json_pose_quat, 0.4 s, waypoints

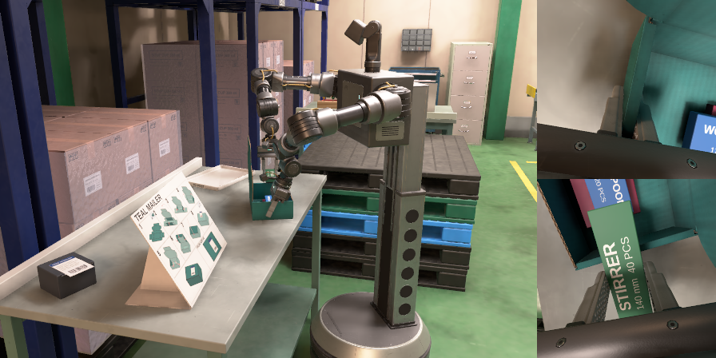R 447 -139 962, 3 13 -99, 98 -21 0, 41. L 512 118 878, 40 -6 -91, -14 -99 0, 9. Base. Camera 915 1908 1589, -21 -93 -30, -97 22 -1
{"right": {"position": [0.447, -0.139, 0.962], "rotation": [0.042, -0.776, -0.627, -0.054], "gripper": 0.041}, "left": {"position": [0.512, 0.118, 0.878], "rotation": [0.015, 0.976, -0.069, 0.207], "gripper": 0.009}, "base": [0.000, 0.000, 0.000]}

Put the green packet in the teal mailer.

{"right": {"position": [0.464, -0.034, 0.953], "rotation": [0.043, -0.757, -0.650, -0.051], "gripper": 0.038}, "left": {"rotation": [0.014, 0.976, -0.069, 0.207], "gripper": 0.007}}
